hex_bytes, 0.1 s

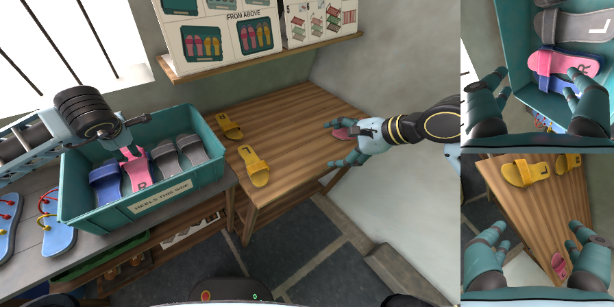R 297 362 335, -31 82 49, -1 -52 86, 94, tips 18 -55 131, 19 56 131, -19 55 131, -19 -55 131. L -306 361 352, -30 81 50, 41 59 -70, 90, tips 19 53 131, 19 -53 131, -19 -52 131, -19 53 131. Base. Head 0 50. Camera 596, 0 77 64, 100 0 0

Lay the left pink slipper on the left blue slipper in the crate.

80D8018008008008002608008008008008008008008008008008008007F77FD80680080080031D8008008008008008008008008008008008008007E4809800800
